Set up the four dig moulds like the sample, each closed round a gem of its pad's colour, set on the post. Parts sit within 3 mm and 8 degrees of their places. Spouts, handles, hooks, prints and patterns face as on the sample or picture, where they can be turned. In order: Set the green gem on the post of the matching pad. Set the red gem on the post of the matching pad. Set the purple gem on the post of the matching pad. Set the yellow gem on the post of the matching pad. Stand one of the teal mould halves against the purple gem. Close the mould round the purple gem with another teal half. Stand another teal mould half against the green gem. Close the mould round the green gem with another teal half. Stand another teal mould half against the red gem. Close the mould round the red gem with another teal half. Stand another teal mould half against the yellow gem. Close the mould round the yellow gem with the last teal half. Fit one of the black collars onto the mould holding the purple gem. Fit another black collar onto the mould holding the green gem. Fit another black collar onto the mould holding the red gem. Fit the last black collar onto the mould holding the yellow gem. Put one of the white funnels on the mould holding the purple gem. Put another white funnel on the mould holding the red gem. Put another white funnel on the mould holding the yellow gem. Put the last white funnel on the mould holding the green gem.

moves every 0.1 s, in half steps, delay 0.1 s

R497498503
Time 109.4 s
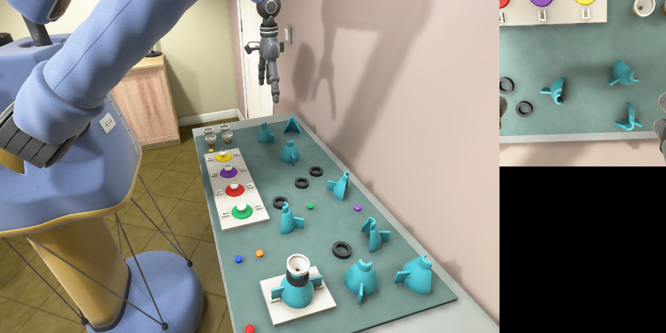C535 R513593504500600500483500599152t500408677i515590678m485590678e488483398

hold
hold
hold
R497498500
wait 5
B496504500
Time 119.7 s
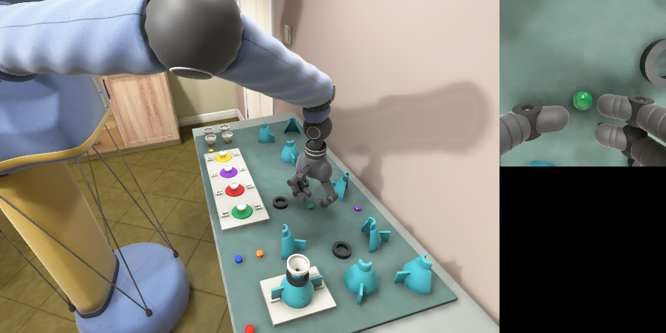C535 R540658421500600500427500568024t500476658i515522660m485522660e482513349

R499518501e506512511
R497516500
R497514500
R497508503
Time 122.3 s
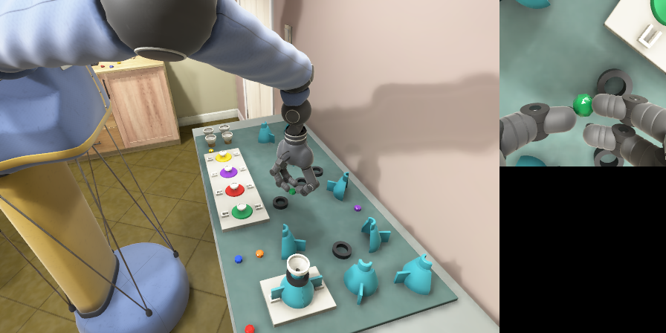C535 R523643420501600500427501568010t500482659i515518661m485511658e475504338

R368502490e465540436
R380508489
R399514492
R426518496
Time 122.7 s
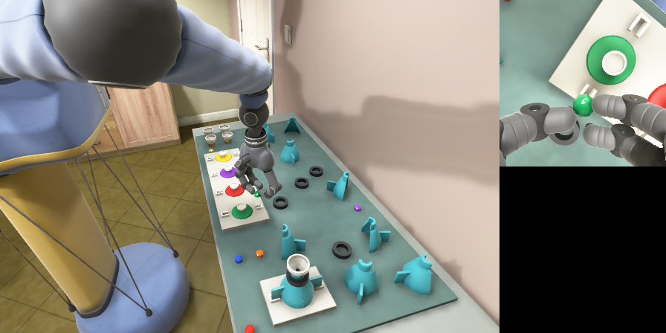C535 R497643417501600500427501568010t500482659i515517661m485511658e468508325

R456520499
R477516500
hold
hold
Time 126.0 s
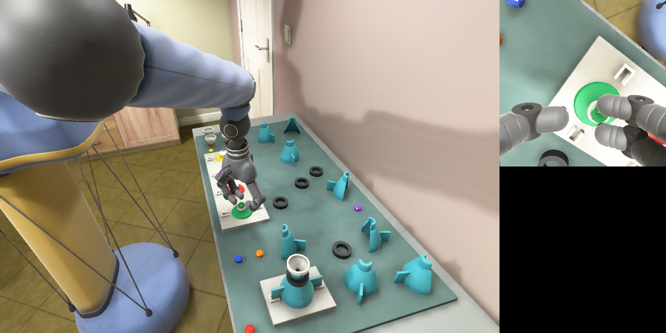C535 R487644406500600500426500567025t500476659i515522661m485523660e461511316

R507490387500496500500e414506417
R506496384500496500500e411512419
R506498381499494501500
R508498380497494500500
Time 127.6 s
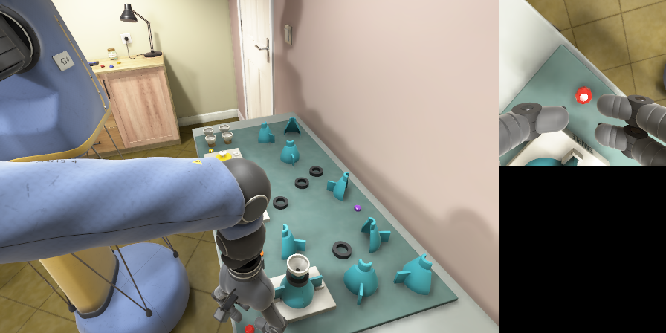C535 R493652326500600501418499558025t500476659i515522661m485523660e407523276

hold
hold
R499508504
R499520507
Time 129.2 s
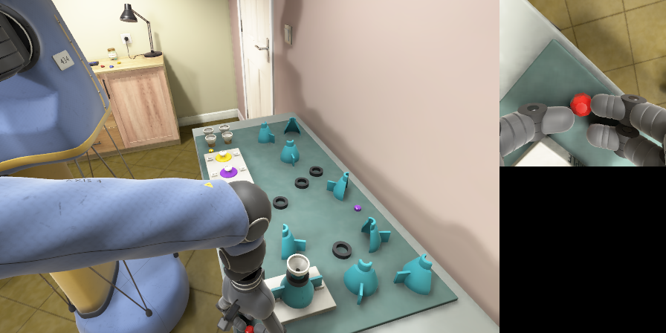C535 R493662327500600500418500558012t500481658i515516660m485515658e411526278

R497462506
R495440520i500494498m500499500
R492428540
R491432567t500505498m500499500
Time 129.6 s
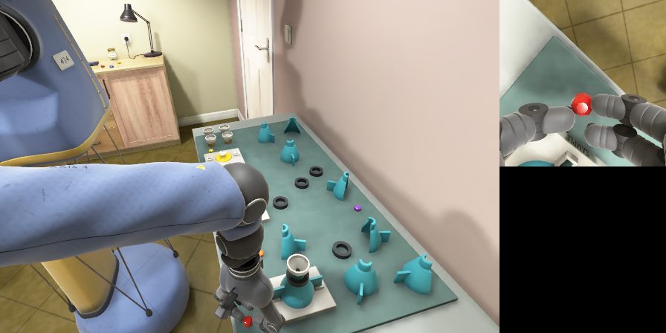C535 R492653330501600500418501558011t500481658i515517660m485513658e408525277

R486450592
R486468612e557482527
R484484621e570480534
R484492623e576484540
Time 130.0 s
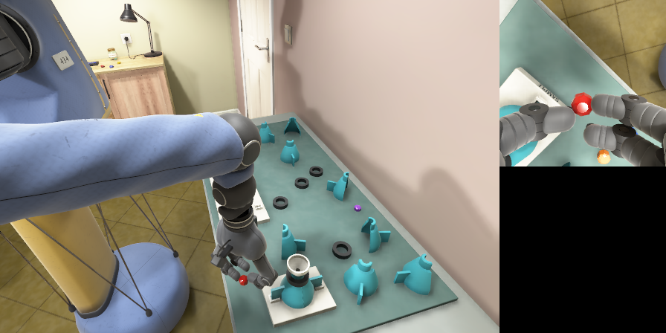C535 R490644350501600499418501558010t500482659i515517661m485512658e415522280

R481498623e579490545
R481498626e583492552
R481498626501500501500
R482498628
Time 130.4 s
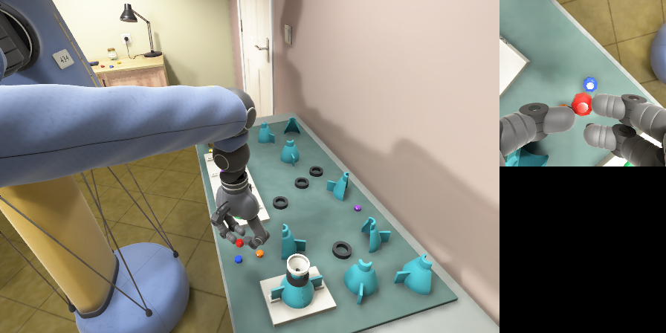C535 R487644376501600499418501558010t500482659i515517661m485512658e433518290

R482496625e588494573
R481496626500500500500e589492581
R482496625e586500586
R482496628e585500593
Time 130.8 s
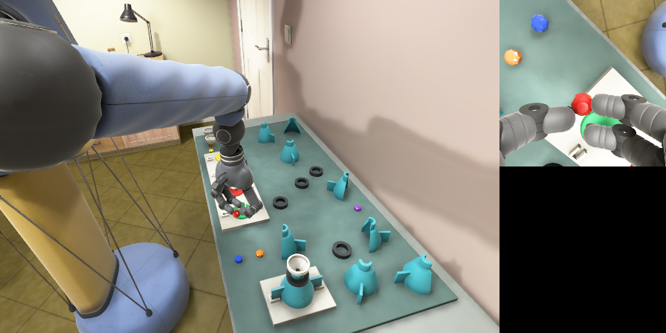C535 R483644403500600499419501558010t500482659i515517661m485512658e453517307

R482498625e579500596
R482498619e571506596
R484502612e562510594
R486504595e549512581
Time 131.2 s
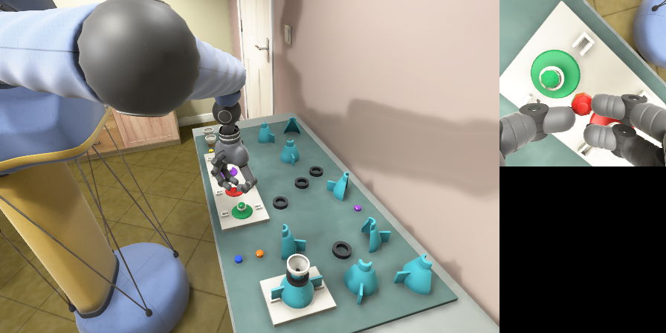C535 R480644428500600499419501558010t500482659i515517661m485512658e471516329

R489506575e536512563
R492508551e522512538
R495508531
R495506514
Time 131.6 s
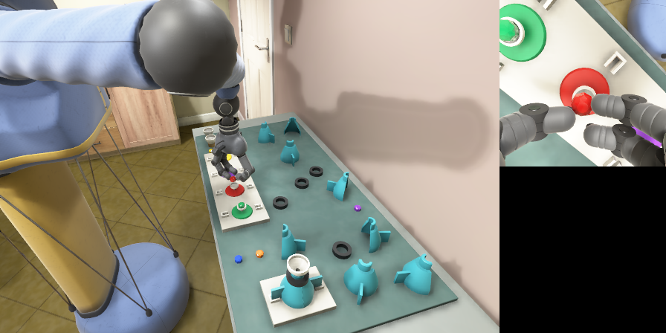C535 R479646443500600499419501558010t500482659i515517661m485512658e480518344

hold
hold
hold
R500510500i500493497
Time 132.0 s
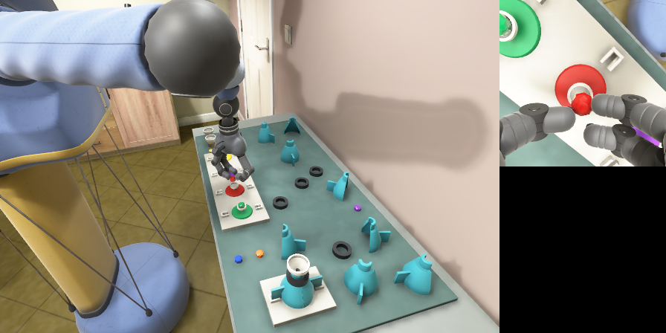C535 R478647444500600500419500558010t500482659i515517661m485512658e481519346

R501522499
R501526499
R500520500
hold
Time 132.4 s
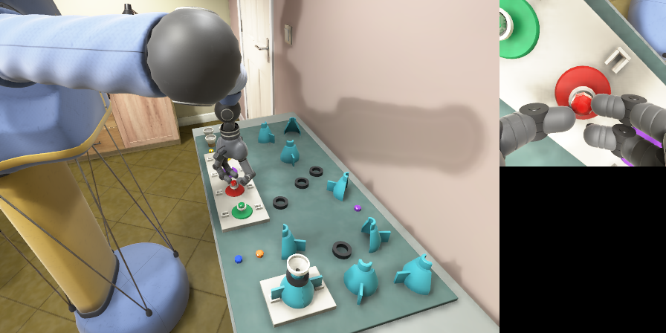C535 R479651443500600499419500558010t500482659i515517661m485512658e481522346

hold
R497498503
hold
R499498501
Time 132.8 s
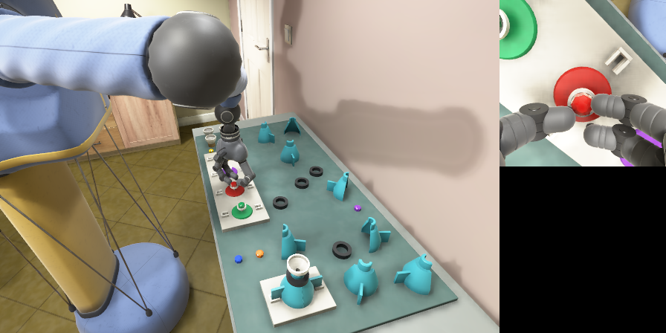C535 R479652443500600500419500558010t500482659i515517661m485512658e482523346

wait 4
Rt500502499i500496499
Rt500500499i500499500
Rt500498500i500502500m500502500
R499500501t500497500i500503500m500503500
Rt500496500i500505500m500505500
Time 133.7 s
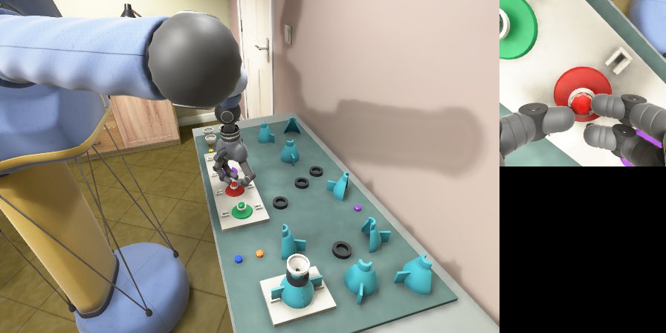C535 R479652443500600500419500558011t500481659i515517661m485512658e481523346

hold
Ri500504501
Ri500504501
hold
hold
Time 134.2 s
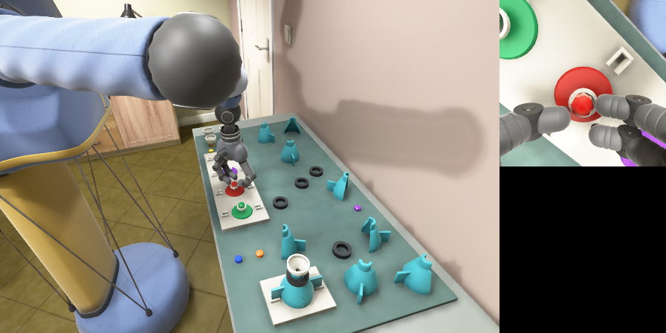C535 R479653443500600500419500558019t500477659i515521660m485517658e481523346

Rm500502500
Rt500501500i500499500m500503501
Ri500498499
R500488500t500499500i500500499m500504501
R503472500m500503501
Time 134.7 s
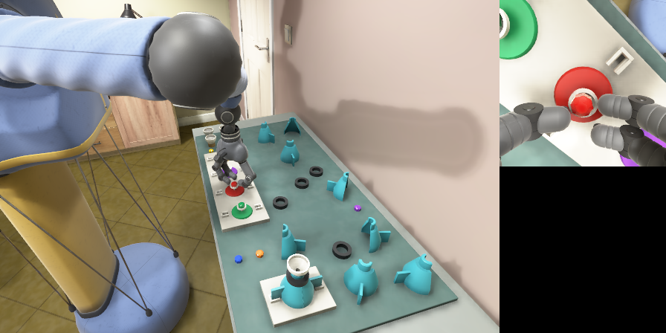C535 R479653443500600500419500558021t500477659i515522661m485519659e482523346

R523460494500494500500m500503501
R554458488500488500500e488468478
R586466480500484500500e488470480
R608478474500480500500e490478482
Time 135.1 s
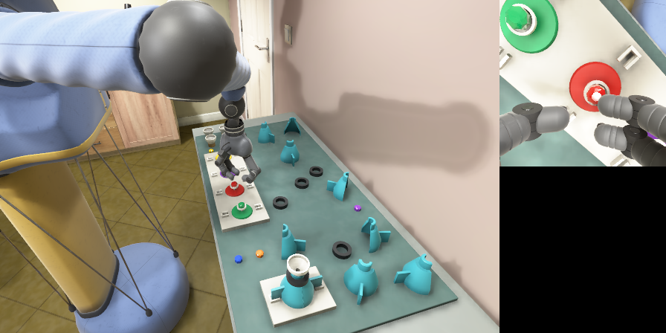C535 R485646442500600500416500555024t500476658i515523660m485522660e480518343

R620488471500476500500e494488492
R624494470500476500500e499492499
R624496470500476497500e503496506
R625494468500476497500e507494515
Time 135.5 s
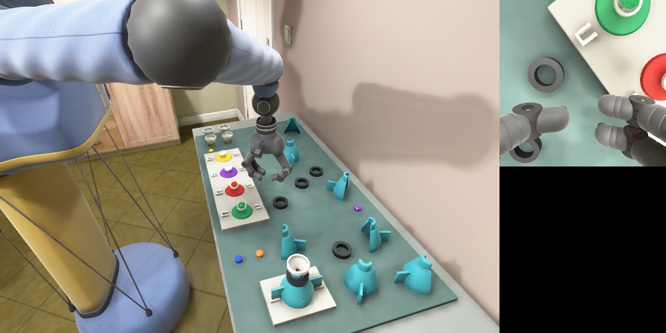C535 R510644435499600500408499540024t500476658i515523660m485523660e479514342

R624496470500476497500e513498527
R624498470500476497500e515498531
R625496471500474497500
R624496470500474497500
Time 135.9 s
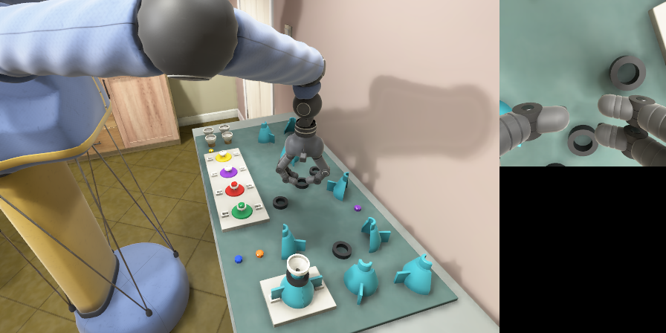C535 R537644428499600501403499523024t500476658i515523660m485523660e481513347

R621500472499476496500
R616506473499478496500
R600514477499480496500
R579526482500484497500e524528565
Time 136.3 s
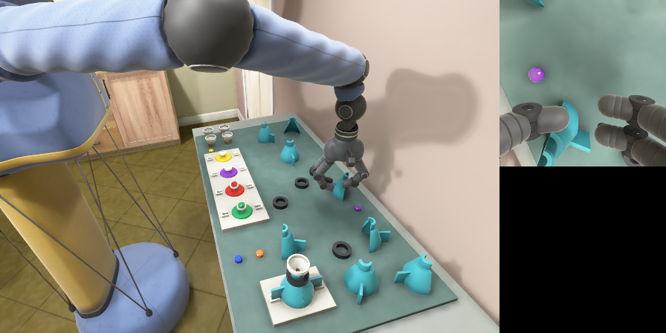C535 R563645422499600501400499505024t500476658i515523660m485523660e486514358

R552532489500490497500e518528551
R525530494
R507520498499498496500
hold
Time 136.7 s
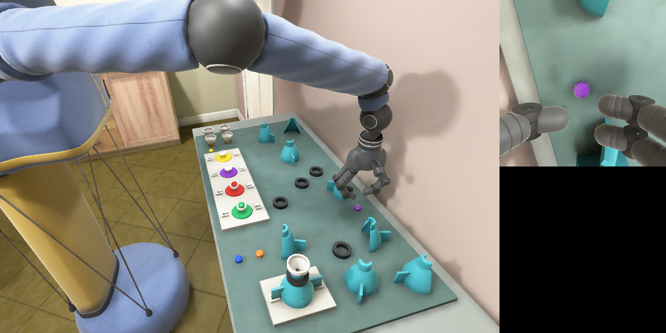C535 R576651418499600501400499497024t500476659i515523660m485523660e489518367

R496500501499500499500
hold
hold
hold
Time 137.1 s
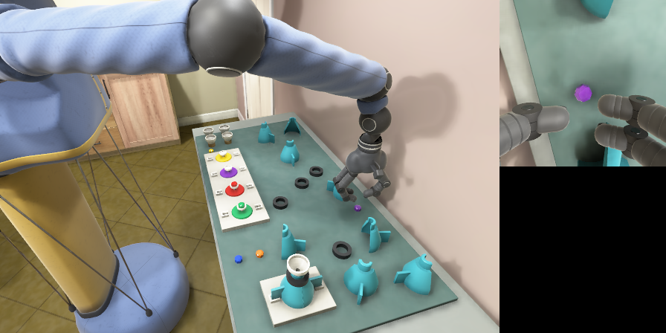C535 R576652418500600500400500496024t500476658i515523660m485523660e490519368

hold
R497496503
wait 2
R496496501
hold
R496498501
R497508500
R497522500
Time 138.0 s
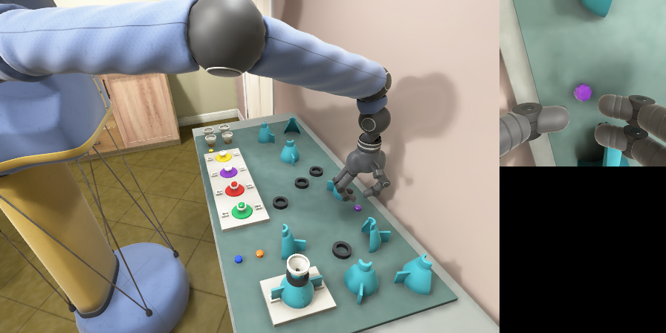C535 R576653418500600500400500496024t500476659i515523660m485523660e490519368

R497534500
R497538503t500505500i500496500m500496500
R497530503t500506500i500490500m500490500
R496518501i500495500m500495500
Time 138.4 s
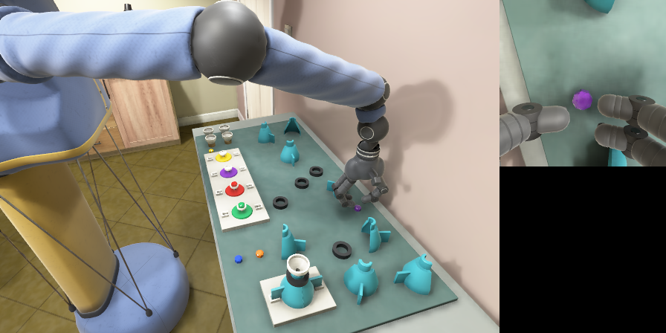C535 R576659418500600500400500496023t500477659i515522660m485522660e490523369

R497506500t500503500i500495500m500495500
Rt500498500i500499500m500500499
Rt500500498i500498499m500499499
Rt500502498i500497499m500498499
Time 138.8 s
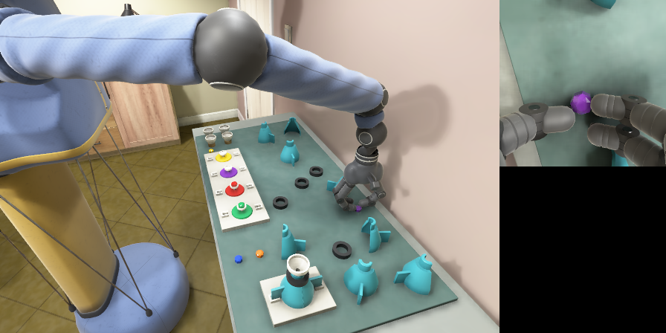C535 R576662418500600500400500496013t500481659i515516660m485515660e490525369

Rt500504498i500497498m500497499
hold
R497494500t500504498i500495498m500497499
R496480501
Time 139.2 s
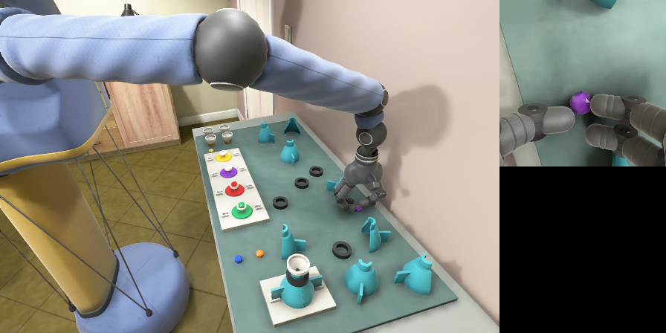C535 R576663418500600500400500496011t500481658i515516660m485513659e490525369

R494460503t500503499i500496499m500500501
R483436509t500501499i500497499m500501501
R466420515
R441424529
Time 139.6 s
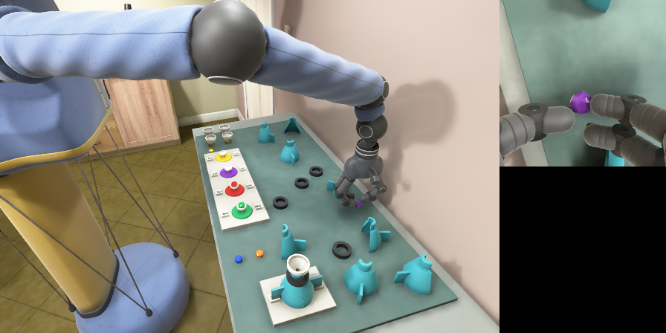C535 R574655419500600500400500496011t500481658i515516660m485512659e489521366

R417440540t500502499i500497499e488462472
R400464548t500503499e488474472
R389482554i500496499m500499500e490484476
R384494557t500504498e493498482
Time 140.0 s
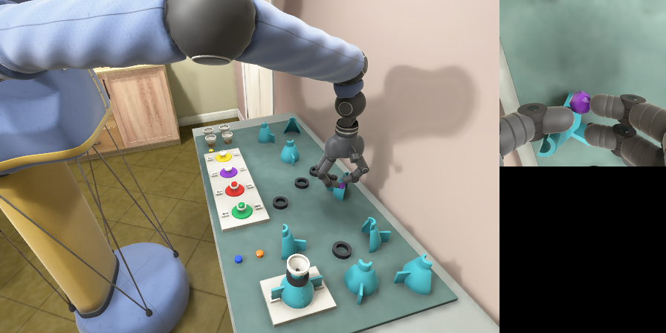C535 R559643426501600500400501496011t500481658i515516660m485512659e486511358

R382498559i500495498m500499499
R381498560t500504498
R381500557t500505498i500494497m500498499
R382498559e503504506
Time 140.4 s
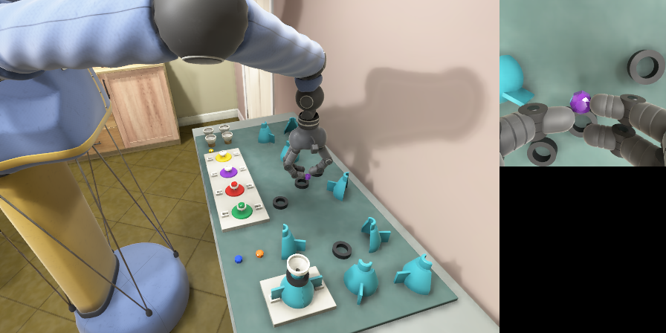C535 R535642438501600500400501496010t500481658i515516660m485511658e484510353

R381500560e507504518
R381498560e509506522
R379500559e510510524
R381498557e513510535
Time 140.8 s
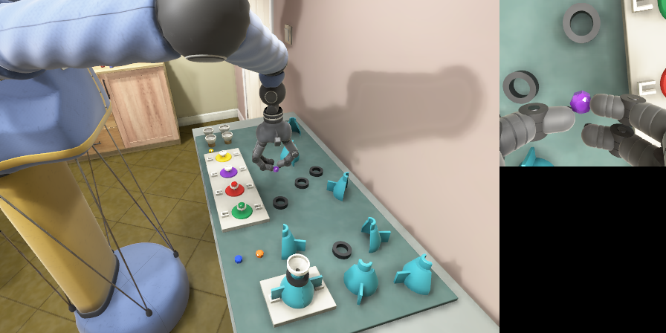C535 R510642451501600500400501497009t500481659i515516660m485510658e485510356

R384500557
R388502556
R393506553
R410510547i500494498m500500501e515518553
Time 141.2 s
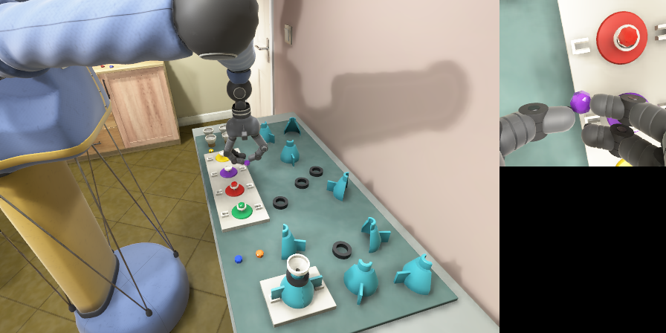C535 R486642462501600500400501496009t500481659i515516660m485510658e488512365

R427514535t500504498m500501501e512516545
R452516523499500501500i500495498
R473516513t500502499m500502501
R489512506
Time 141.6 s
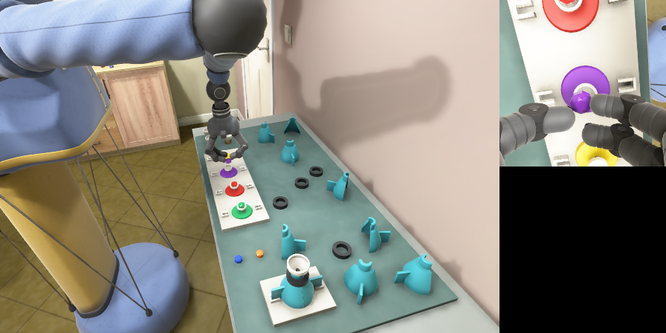C535 R470645470501600500400501496010t500481659i515516661m485510659e491515375

hold
Ri500496498
hold
R499498501
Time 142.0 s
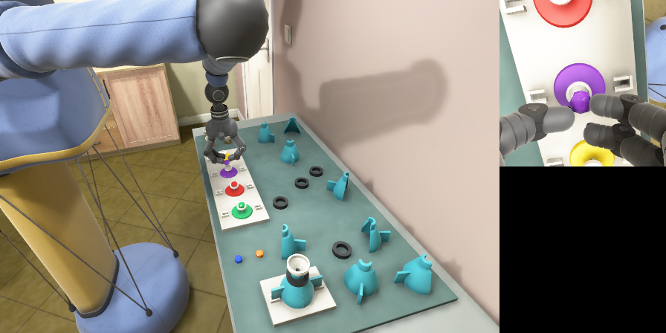C535 R469647471500600500400500496010t500481659i515515661m485512659e492516376

R501510501
R501520501
R501524501
R499518501
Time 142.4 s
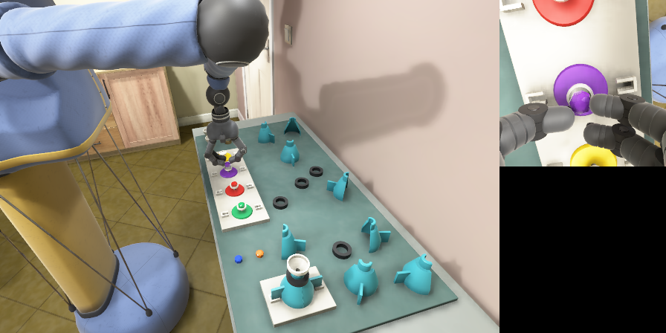C535 R470650471500600500400500496011t500481659i515515661m485512659e492518376

R499510501
hold
hold
Rt500504498
Rt500503499i500497499
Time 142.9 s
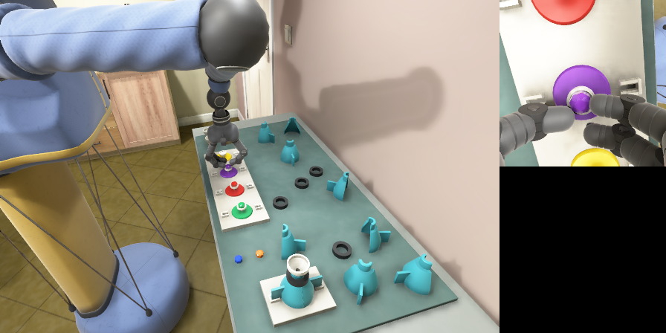C535 R470652471500600500400500496010t500481659i515515660m485512659e492520377

Rt500501500i500499500
Rt500499500i500501500m500501500
Rt500497500i500502500m500503500
Rt500496500i500504500m500504500
Rt500495500i500505500m500505500
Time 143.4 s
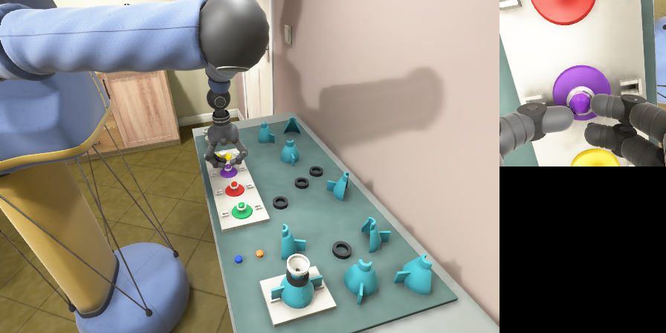C535 R470652471500600500400500496014t500479659i515517660m485513659e492520376

Rt500498500m500506501
Rt500500499
hold
Rt500501500m500502500
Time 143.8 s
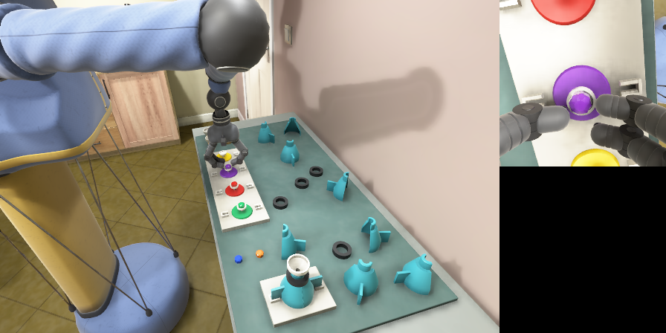C535 R470652471500600500400500496021t500476659i515521660m485520660e492520376

Rt500501500
Rt500501500
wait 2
R494480506t500498500i500502500m500502500
R490462513
R477456544e506474539
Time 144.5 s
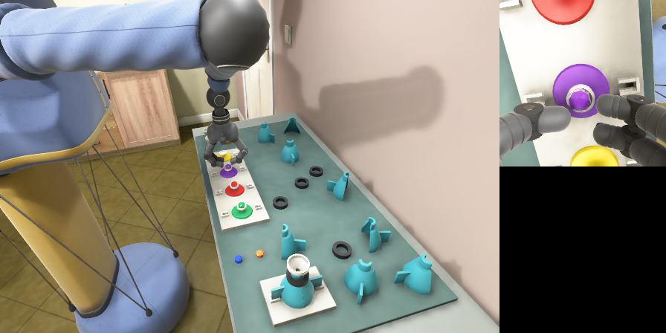C535 R469650471500600500400500496023t500477659i515522660m485522660e492520377

R460460576e513480576
R447474601e516492604
R443488614e513504621
R440500617e509512626
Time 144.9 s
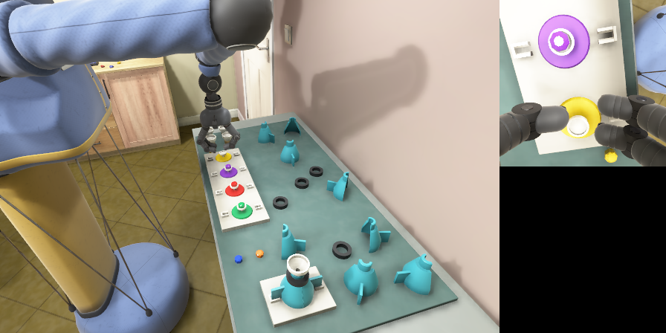C535 R461643488500600500400500496025t500476659i515523660m485523660e494515392

R441510610e502520622
R451522591
R463530570
R478532540
